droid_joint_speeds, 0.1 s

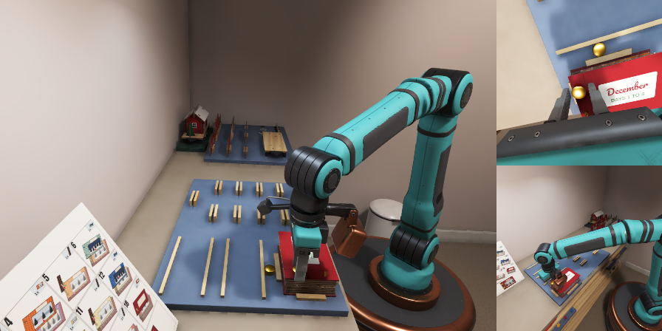R joints 55 10 97 0 73 -138, 454 -565 81, 0 0 -100, -99 13 0, 34. Base. Camera 969 -741 532, -92 10 -38, 9 99 5

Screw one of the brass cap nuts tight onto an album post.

[-0.01, -0.02, 0.01, 0.00, 0.00, -0.95, 0.69, 0.000, 0.000, 0.00]
